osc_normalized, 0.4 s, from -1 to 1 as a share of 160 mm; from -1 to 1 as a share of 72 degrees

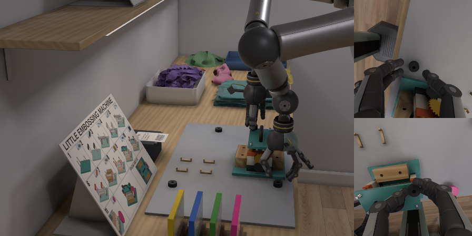R 414 -63 133, 0 0 -100, -6 -100 0, 22, tips 0 -18 144, 23 9 144, 0 21 147, -23 85 143. L 318 134 53, 1 0 -100, 97 23 0, 40, tips 0 30 145, 23 -28 147, 0 -28 147, -23 -103 129. Base. Camera 337 1568 765, 19 -92 -35, -98 -21 -1

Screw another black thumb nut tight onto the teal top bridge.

[0.006, 0.002, -0.001, -0.004, -0.004, -0.713, 0.88, 0.000, 0.000, 0.000, 0.000, 0.000, 0.000, 0.000, 0.000, 0.000, 0.000, 0.000, 0.000, 0.000, 0.000, 0.000, 0.000, 0.000, 0.000, 0.36, 0.000, 0.000, 0.000, 0.000, 0.000, 0.000, 0.000, 0.000, 0.000, 0.000, 0.000, 0.000, 0.000, 0.000, 0.000]
